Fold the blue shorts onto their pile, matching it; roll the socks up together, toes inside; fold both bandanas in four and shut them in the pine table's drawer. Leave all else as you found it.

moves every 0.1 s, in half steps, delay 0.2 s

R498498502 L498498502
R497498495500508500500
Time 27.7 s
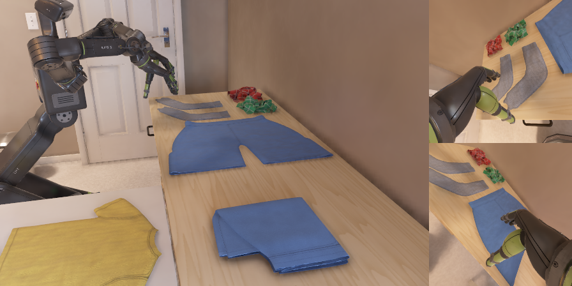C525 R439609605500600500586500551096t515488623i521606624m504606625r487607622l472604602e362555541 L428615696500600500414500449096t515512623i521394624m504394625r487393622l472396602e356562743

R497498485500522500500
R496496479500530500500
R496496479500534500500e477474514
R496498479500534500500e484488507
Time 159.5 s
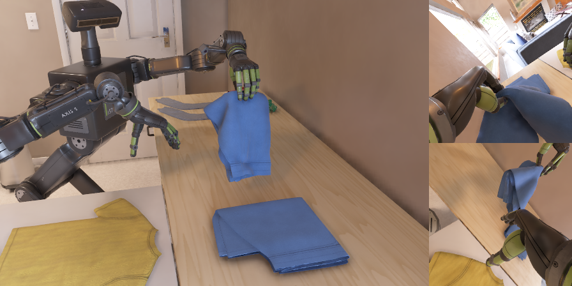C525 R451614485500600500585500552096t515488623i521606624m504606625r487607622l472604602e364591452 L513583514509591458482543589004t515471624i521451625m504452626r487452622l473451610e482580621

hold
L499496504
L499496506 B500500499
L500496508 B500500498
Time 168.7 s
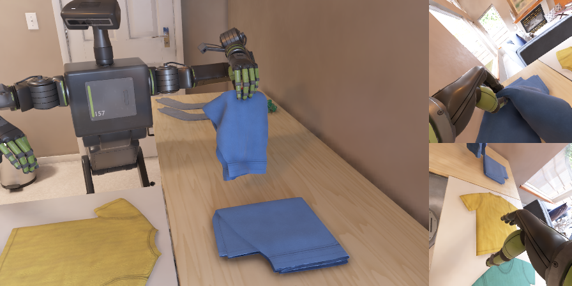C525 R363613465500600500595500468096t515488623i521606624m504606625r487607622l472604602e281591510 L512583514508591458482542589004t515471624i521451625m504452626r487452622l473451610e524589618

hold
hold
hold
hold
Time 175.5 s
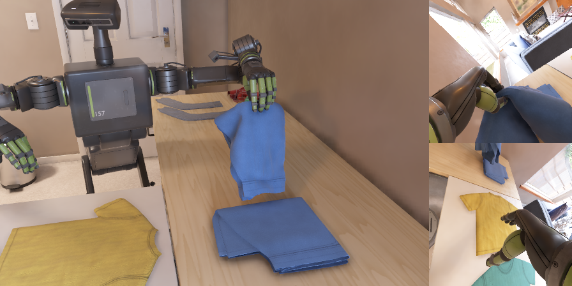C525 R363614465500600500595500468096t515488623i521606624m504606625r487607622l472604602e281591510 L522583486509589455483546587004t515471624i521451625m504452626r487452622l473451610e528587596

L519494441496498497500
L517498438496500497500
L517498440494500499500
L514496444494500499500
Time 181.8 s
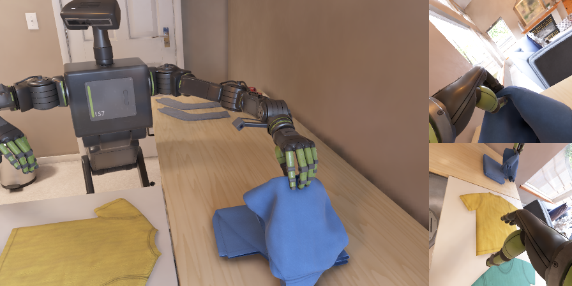C525 R363613465500600500595500468096t515488623i521606624m504606625r487607622l472604602e281591511 L537609428511581443485559580004t515470624i521451625m503452626r487452622l473451610e512597548

L497520524
L497522524
L495522523502500500500
L495520523
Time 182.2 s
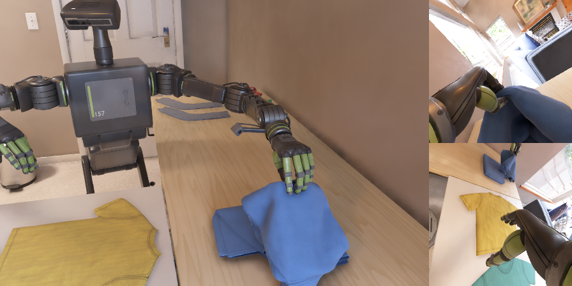C525 R363614465500600500595500468096t515488623i521606624m504606625r487607622l472604602e281591511 L537614433511582443485558580004t515470624i521451625m503452626r487452622l473451610e515599553

L495520525
L495520525
L497518526502500500500
L495518525
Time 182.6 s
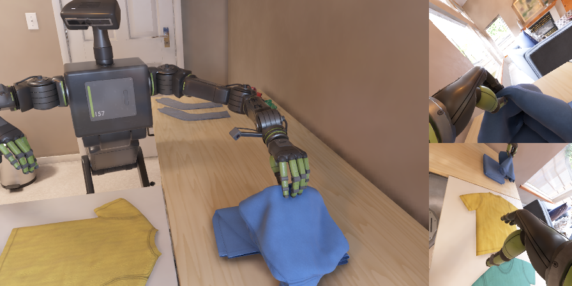C525 R363614465500600500595500468096t515488623i521606624m504606625r487607622l472604602e281591511 L536619437511582444485557581004t515470624i521451625m503452626r487452622l473451610e517601557

L495518523
L495520525
L495518525
L495520523502500500500
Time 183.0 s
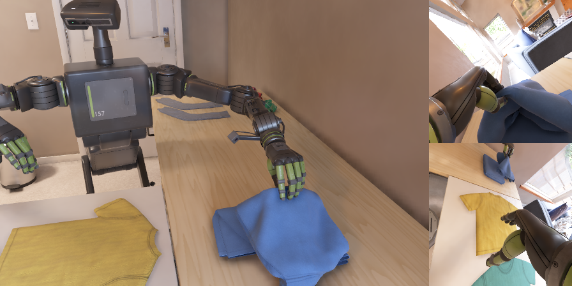C525 R363614465500600500595500468096t515488623i521606624m504606625r487607622l472604602e281591511 L535624442511583445485556581004t515470624i521451625m503452626r487452622l473451610e520604563

L497510516
hold
L500496502
hold
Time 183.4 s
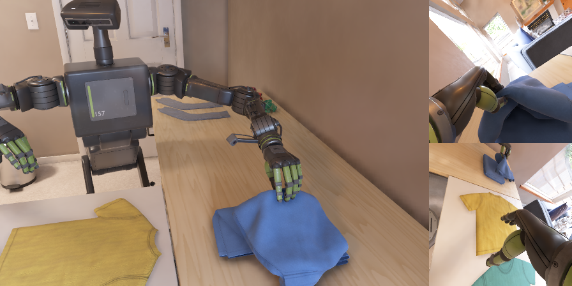C525 R363614465500600500595500468096t515488623i521606624m504606625r487607622l472604602e281591511 L534627445511583445484556582004t515470624i521451625m503452626r487452622l473451610e521606567

hold
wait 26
L497502514
L495508525
L496510530502500500500
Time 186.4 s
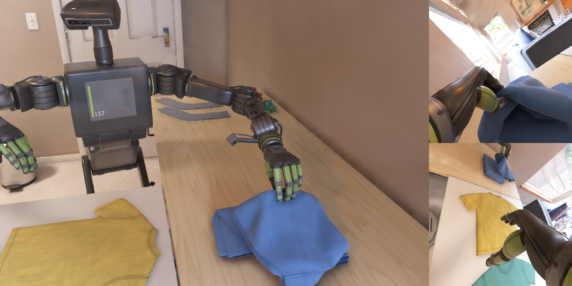C525 R363614465500600500595500468096t515488623i521606624m504606625r487607622l472604602e281591511 L534627445511583445484556582004t515470624i521451625m503452626r487452622l473451610e521606567

L494510529
L494510529502500500500
L494512529504500501500
L494510529
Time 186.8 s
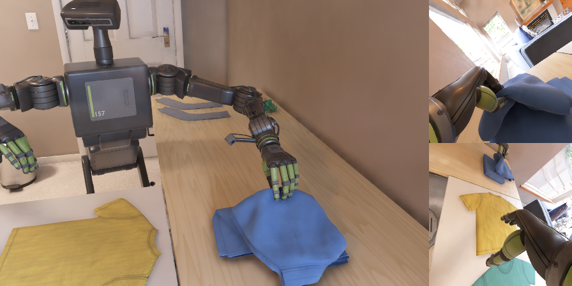C525 R363614465500600500595500468096t515488623i521606624m504606625r487607622l472604602e281591511 L533630451511584446485555582004t515470624i521451625m503452626r487452622l473451610e523607572

L494510529502500500500
L494512529
L494512527504500501500
L492514527
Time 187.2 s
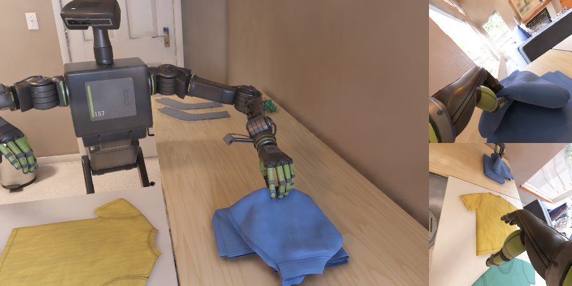C525 R363614465500600500595500468096t515488623i521606624m504606625r487607622l472604602e281591511 L532633457511585448484553583004t515470624i521451625m503452626r487452622l473451610e524608578

L494514527504500501500
L495516525504500501500
L495518523504500501500
L495520523506500501500
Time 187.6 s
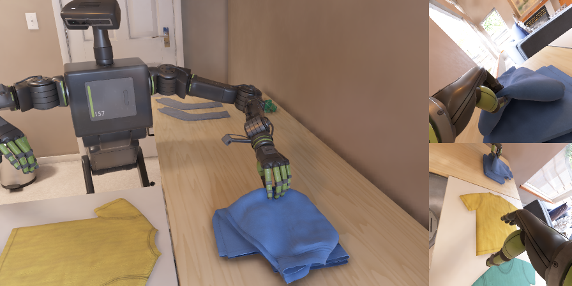C525 R363614465500600500595500468096t515488623i521606624m504606625r487607622l472604602e281591511 L531637463510586450484551584004t515470624i521451625m503452626r487452622l473451610e525609583

L496520522506500501500
L496520520506500501500e502496509
L496522518508500502500e502494509
L497524516510500502500e501496504
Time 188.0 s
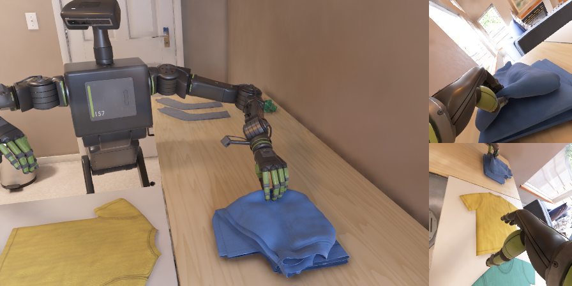C525 R363614465500600500595500468096t515488623i521606624m504606625r487607622l472604602e281591511 L530641467509588453483548586004t515470624i521451625m503452626r487452622l473451610e525609586

L498524512508500502500
L498516508506500501500
L499504504
hold
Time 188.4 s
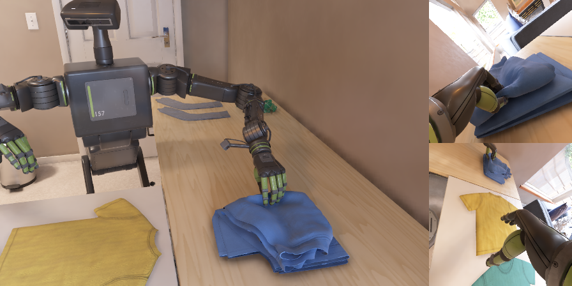C525 R363614465500600500595500468096t515488623i521606624m504606625r487607622l472604602e281591510 L529647469508590458483543589004t515470624i521451625m503452626r487452622l473451610e526609587

hold
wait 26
R533500497500502500500
R569500492500506500500
R586502491500506500500
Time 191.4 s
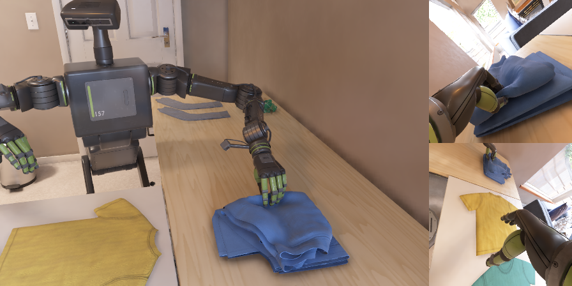C525 R363614464500600500594500467096t515488623i521606624m504606625r487607622l472604602e281591510 L529647470508591459483542589004t515471624i521451625m503452626r487452622l473451610e525609587

R586502491500506500500
R584502491500506500500
R581500492498508498500
R581500492498508498500
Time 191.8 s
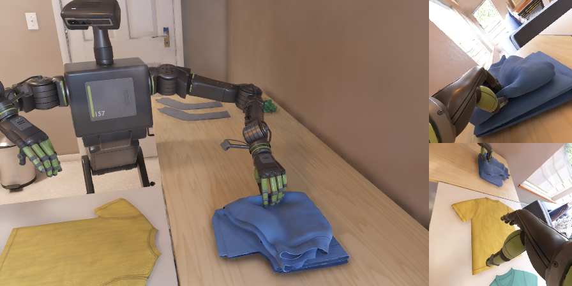C525 R381615462499600500593501463096t515488623i521606624m504606625r487607622l472604602e291591498 L529647470508591459483542589004t515471624i521451625m503452626r487452622l473451610e525609587

R582502490498506500500e569490455
R582502490500506500500e572488458
R582500490500506500500e573490462
R582502490500506498500
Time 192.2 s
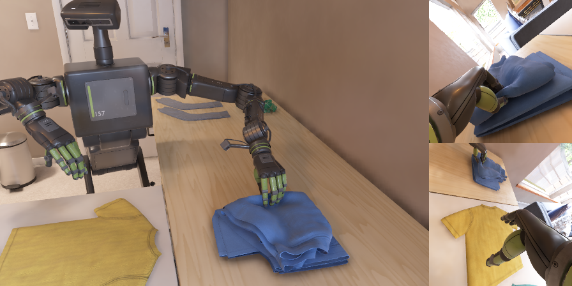C525 R399615460499600500591500459096t515488623i521606624m504606625r487607622l472604602e305590488 L529647470508591459483542589004t515471624i521451625m503452626r487452622l473451610e526608587

R582500490498506498500
R582502490498506500500
R582502490498506500500
R582502490500508498500
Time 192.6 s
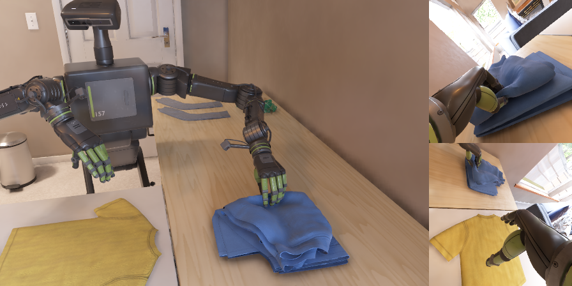C525 R418616458500600500589500455096t515488623i521606624m504606625r487607622l472604602e321589481 L529647470508591459483542589004t515471624i521451625m503452626r487452622l473451610e526609587

R581500492500508498500
R581500492498506500500e579486494
R580502490498506500500
R580500490498506498500
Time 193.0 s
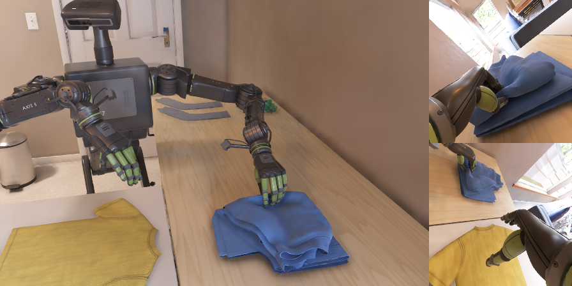C525 R436617456500600501587501450096t515488623i521606624m504606625r487607622l472604602e338588477 L529647470508591459483542589004t515471624i521451625m503452626r487452622l473451610e526609587

R582502490500506498500
R580502490500506498500
R575502491498506500500
R544498495498504500500
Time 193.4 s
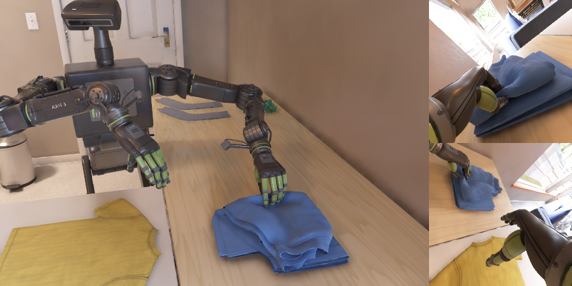C525 R454618454500600501584501446096t515488623i521606624m504606625r487607622l472604602e356586477 L529647470508591459483542589004t515471624i521451625m503452626r487452622l473451610e526609587

R514496501
R496496501
hold
hold
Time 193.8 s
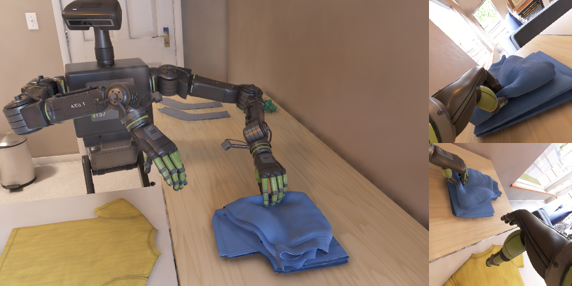C525 R462618453500600500583500444096t515488623i521606624m504606625r487607622l472604602e368585480 L529647470508591459483542589004t515471624i521451625m503452626r487452622l473451610e526609587

hold
hold
R497496504
hold
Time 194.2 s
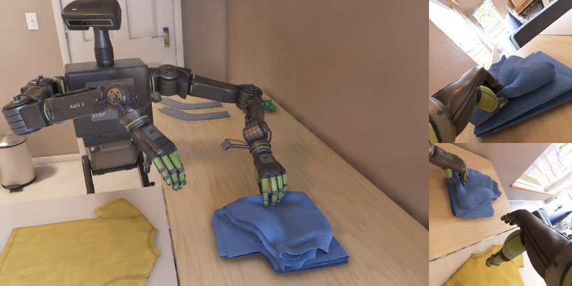C525 R462618453500600500583500444096t515488623i521606624m504606625r487607622l472604602e367585480 L529647470508591459483542589004t515471624i521451625m503452626r487452622l473451610e526609587

hold
hold
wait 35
L497480504
L496460507
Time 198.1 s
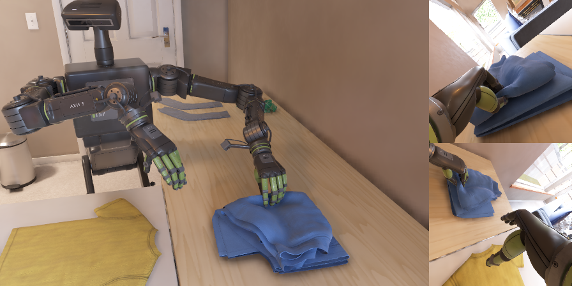C525 R462618453500600500583500444096t515488623i521606624m504606625r487607622l472604602e367585480 L529647470508591459483542589004t515471624i521451625m503452626r487452622l473451610e526609587

L496450509
L494450511
L493452515
L492454519
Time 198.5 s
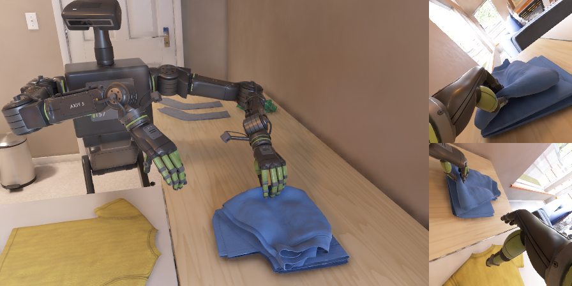C525 R462618453500600500583500444096t515488623i521606624m504606625r487607622l472604602e367585480 L529640471508591459483542589004t515470624i521451625m503452626r487452622l473451610e526606588

L493456523500498500500
L492462527
L491472533
L489484541502500500500
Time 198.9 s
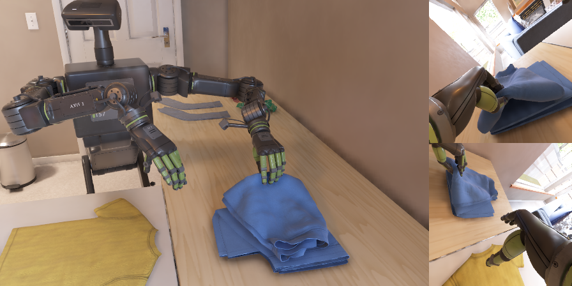C525 R462618453500600500583500444096t515488623i521606624m504606625r487607622l472604602e367585480 L528631475508591459482542589004t515470624i521451625m503452626r487452622l473451610e527603592

L489492545504500501500
L488496547
L488498547504500501500
L489498545
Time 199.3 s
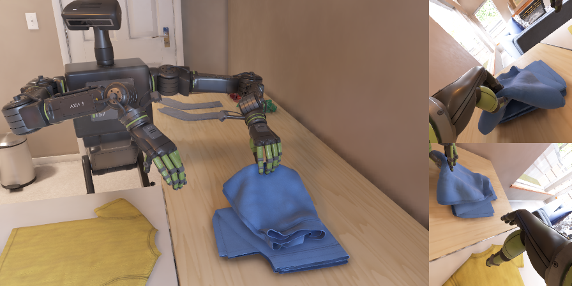C525 R462618453500600500583500444096t515488623i521606624m504606625r487607622l472604602e367585480 L526629485508591460482541589004t515471624i521451625m503452626r487452622l473451610e527600602

L489500545504500501500
L489500545504500501500
L489502545504500501500
L491508543504500501500
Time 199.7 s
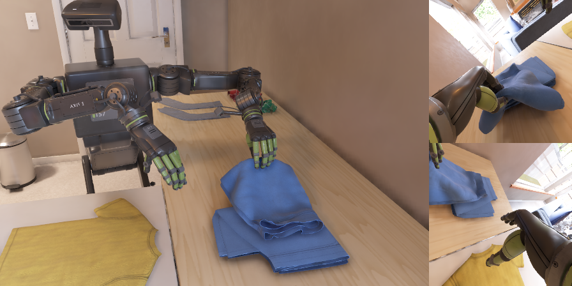C525 R462618453500600500583500444096t515488623i521606624m504606625r487607622l472604602e367585480 L524629493508592462482539590004t515471624i521451625m503452626r487452622l473451610e526598608

L492520539504500501500
L492528531
L491534525502500500500
L493538523
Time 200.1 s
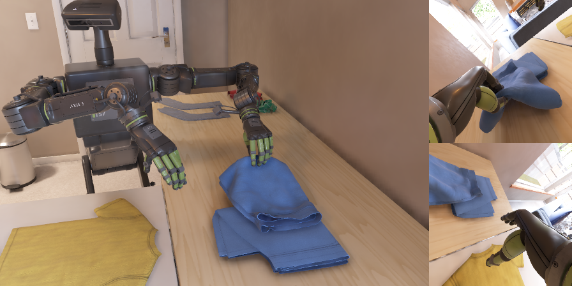C525 R462618453500600500583500444096t515488623i521606624m504606625r487607622l472604602e367585480 L523633502507593464482537591004t515471624i521451625m503452626r487452622l473451610e525594616

L494538521502500500500
L494538519
L495540515502500500500
L495542515504500499500
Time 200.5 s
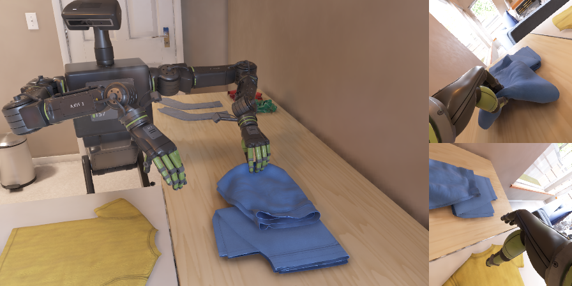C525 R462618453500600500583500444096t515488623i521606624m504606625r487607622l472604602e367585480 L522642506507593465482536591004t515471624i521451625m503452626r487452622l473451610e524593620

L495542513
L495538513
L496522507
L497508504
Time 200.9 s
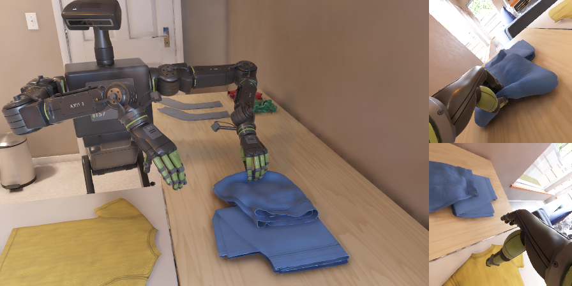C525 R462618453500600500583500444096t515488623i521606624m504606625r487607622l472604602e367585480 L521651509507594466482534592004t515471624i521451625m503452626r487452622l473451610e524593620

L498500502
hold
hold
hold
hold
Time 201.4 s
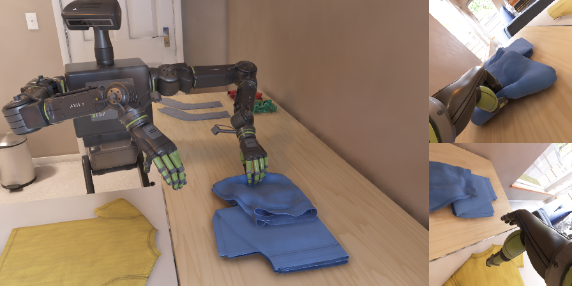C525 R462618453500600500583500444096t515488623i521606624m504606625r487607622l472604602e367585480 L521653509507594466482534592004t515471624i521451625m503452626r487452622l473451610e524594620

L496496499
hold
hold
hold
hold
hold
L498498502
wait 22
R499498506498504498500t500517502i500490501m500489500r500489500l501492504 L497496504t503468487i498518491m502508495r500498500l499498500
R500498512498506498500t500518502i500488501m500488500r500488500l501491505 L497496505502500500500t501485496i500499499m501492500r499488501l496486502
R501498515498506500500t500515501i500487500m500488500r500488500l500492504 L496494507t500510501i501474502m500469502r499472502l497472502
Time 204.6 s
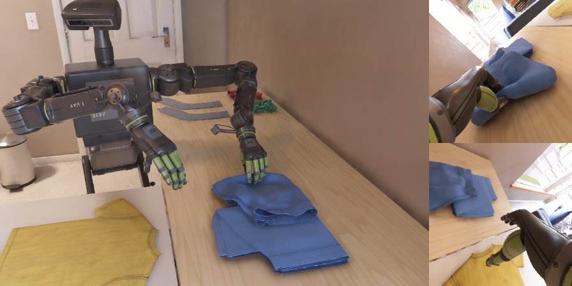C525 R462618453500600500583500444096t515488623i521606624m504606625r487607622l472604602e367585480 L521653509507594466482534592004t515471624i521451625m503452626r487452622l473451610e524594620

R501496515500506500500t500504500i500489500m500488500r500488500l500491503 L497494505502500500500t499522501i500470501m500469501r500467500l500469500
R503498513t500504500i500495500m500490500r500495500l500495502 L497494504502500500500t499527500i499471498m501478498r501478498l503477498
R503498513500504498500i500495500m500495500r500495500l500496501 L497492504502500500500t500515500i499484498m501489497r502489498
R503498515498504498500t500504500i500499500m500501500r500497500l500497501 L497492504502500500500t500504500i500494499r501496499l502495498
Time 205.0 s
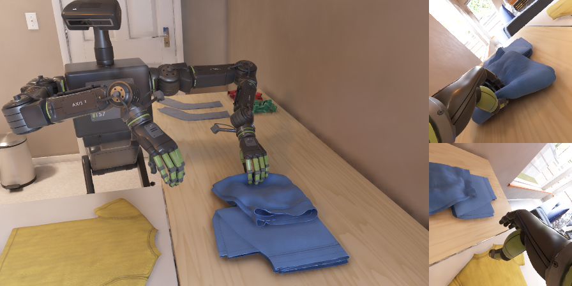C525 R463618455501600499580499441070t515506625i521589625m504591625r487591622l472593608e367585480 L521653510506594467482533592034t515478625i522430627m503426628r486427624l469425612e524593621

R501498515498504500500t500512499i500494500m500499499 L497492504502500500500t500499500l501498499
R501498513500504500500t500502500i500498500m500498500r500498500l500498500 L497492504i500501500
R503498517500504500500t500509500i500494500m500495500 L499490504502502500500
R510500531498510498500t500494500i500502500m500499500 L501474506506502501500
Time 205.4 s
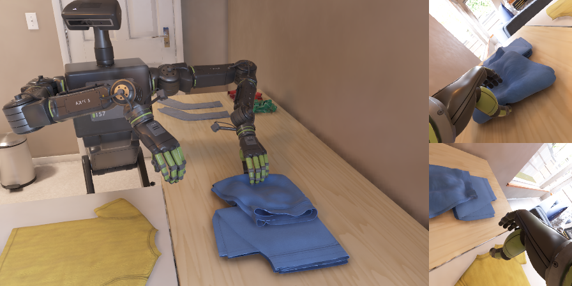C525 R464618458501600499579498438059t515511625i521585625m504587625r487586622l472588609e368585480 L521652511506595469481532593062t515492624i521415625m504416625r488416622l473413609e523593621

R515504544496518497500t500495500e521490506 L503458507510502502500
R518510553496518497500e523488509 L503448507510504502500
R520512553498516498500 L505448507510504502500
R517516555498518498500 L507458506510504502500
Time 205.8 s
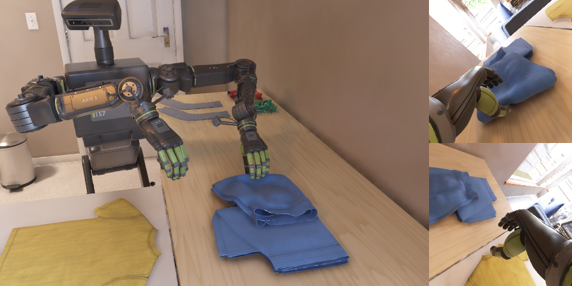C525 R466619464502600498574497432057t515512624i521584625m504584625r487585622l472587609e370584481 L521647512505596473482528594061t515491624i521416625m504415625r488415622l473413609e523591622

R514514558496518497500 L508462502510504502500
R511522564496522497500 L509472494510506502500
R510526570496526497500 L513476486508508500500
R509532573496526497500 L514480482508508500500
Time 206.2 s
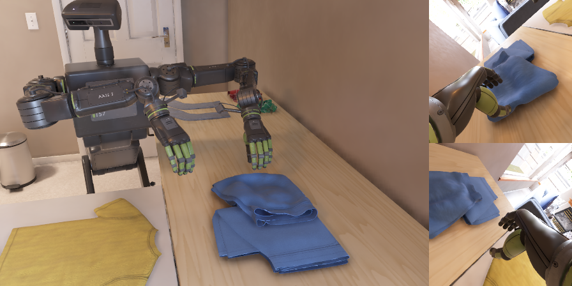C525 R471622476504600495564494424060t515510625i521585625m504584625r487585622l472587609e376583483 L523638513503598480485520597061t515491624i521416625m504415625r488415622l473413609e523591622

R506534571496522497500 L515484479508506502500
R503534572498522500500 L514488474508506502500
R503532566498520500500e545508528 L513492476508506500500e510510463
R502518541498512500500 L507494485e506500481
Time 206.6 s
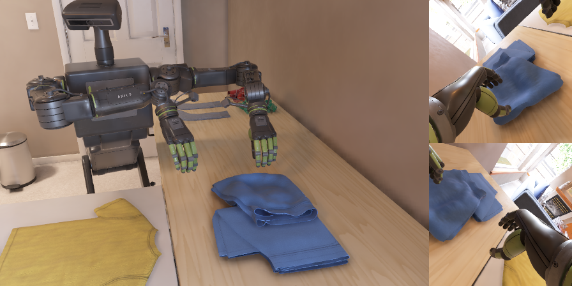C525 R473629491505600492549490414060t515510625i521585625m504584625r487585622l472587609e385585487 L527634510501599486490514599061t515491624i521416625m504415625r488415622l473413609e525594616

R497504514
R496498501
hold
B501501501
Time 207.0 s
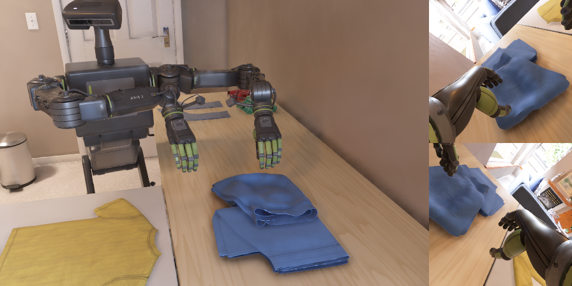C525 R474633500504599490541489409060t515509625i521585625m504584625r487585622l472587609e392586491 L529633507501599490493510599061t515491624i521416625m504415625r488415622l473413609e526595610

L500498502 B504505511
B511513527
B516520541
R506502501500500500500 L506502499500500502500 B516521541
